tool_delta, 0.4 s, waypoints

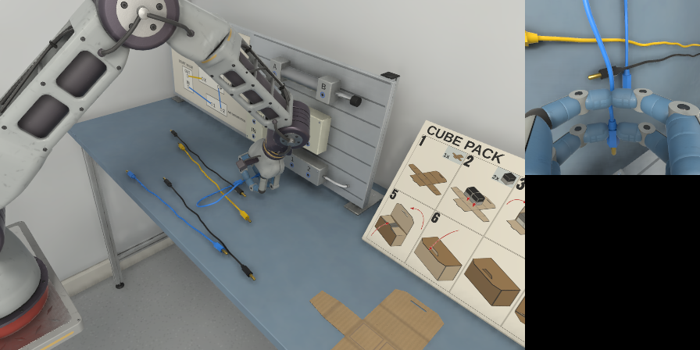R 1 587 833, -31 85 43, -52 -52 68, 0, tips 19 -6 130, 18 5 132, -18 11 130, -18 -12 130. Base. Camera 635, 3 57 82, 100 -5 0

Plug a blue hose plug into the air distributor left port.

R464483492494503495501t500521482i500467467m500468473r500531474 B500500500
